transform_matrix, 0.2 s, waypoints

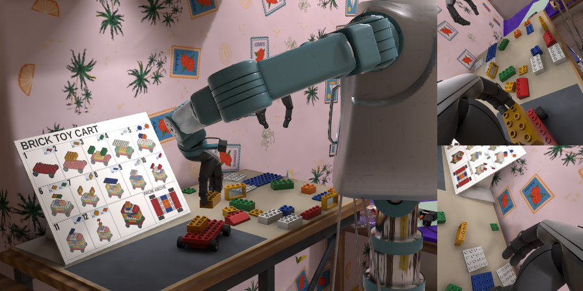R 381 -279 207, 0 0 -100, 94 34 0, 42, tips 15 18 124, 24 75 125, 6 75 125. L 408 189 127, 0 2 -100, -6 100 2, 57, tips 16 -11 124, 25 -83 125, 7 -83 125. Base. Camera -130 1506 585, 35 -91 -23, -93 -36 -2
right matrix: -0.341 0.940 0.003 0.381 0.940 0.341 -0.003 -0.279 -0.004 0.002 -1.000 0.207; gripper: 0.042; thumb: 0.015 0.018 0.124; index: 0.024 0.075 0.125; middle: 0.006 0.075 0.125
left matrix: -0.998 -0.057 -0.003 0.408 -0.057 0.998 0.019 0.189 0.002 0.020 -1.000 0.127; gripper: 0.057; thumb: 0.016 -0.011 0.124; index: 0.025 -0.083 0.125; middle: 0.007 -0.083 0.125
base: 0.000 0.000 0.000

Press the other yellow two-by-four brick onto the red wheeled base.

right matrix: -0.341 0.940 0.003 0.381 0.940 0.341 -0.003 -0.280 -0.004 0.002 -1.000 0.207; thumb: 0.015 0.017 0.124
left matrix: -0.999 -0.054 -0.004 0.408 -0.054 0.998 0.019 0.189 0.003 0.019 -1.000 0.130; gripper: 0.043; thumb: 0.019 -0.049 0.114; index: 0.023 -0.063 0.122; middle: 0.006 -0.063 0.120
